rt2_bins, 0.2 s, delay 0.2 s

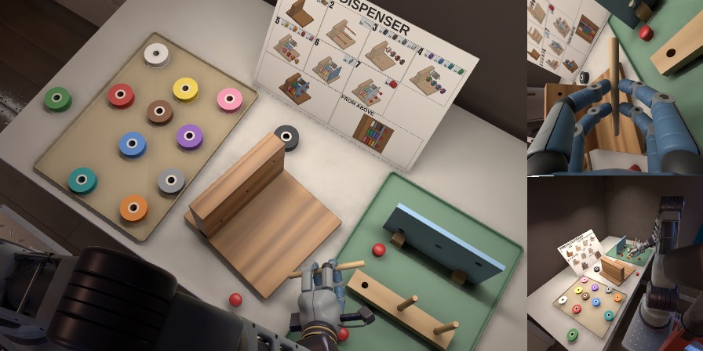R 647 -428 110, 74 32 -59, -32 -61 -73, 8, tips 18 -12 147, 18 12 146, -18 12 146, -18 -12 146. Base. Camera 413 -458 1124, 30 22 -93, 56 -83 -1

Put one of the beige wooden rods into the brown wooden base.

0 125 136 125 137 154 118 255 128 128 128 128 128 128 128 128 128 128 128 128 128 128 128
